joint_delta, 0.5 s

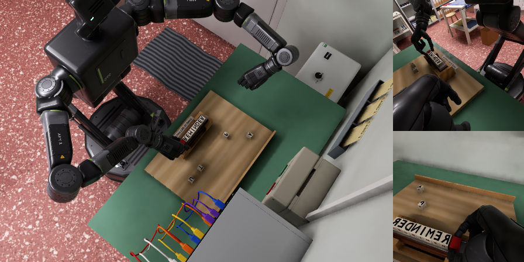R joints 102 41 -118 128 -150 48 -53, 428 -34 895, 0 52 -85, 100 -1 -1, 13, tips 15 27 124, 15 66 125, 7 45 63, -10 44 56, -22 42 50. L joints 94 44 -96 54 129 -106 -88, 476 331 942, -30 9 -95, 31 95 0, 19, tips 14 -23 124, 15 -71 126, 7 -43 74, -10 -40 66, -22 -39 59. Torso joints 264. Base. Camera 724 -405 2246, -19 31 -93, 80 60 3

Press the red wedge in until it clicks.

R527505504523527512487506t500496500i500504500m499499511r500498508l501498505 L500500500500500500500501t500500500i500500500m500500500r500500501l500500500 B500500500
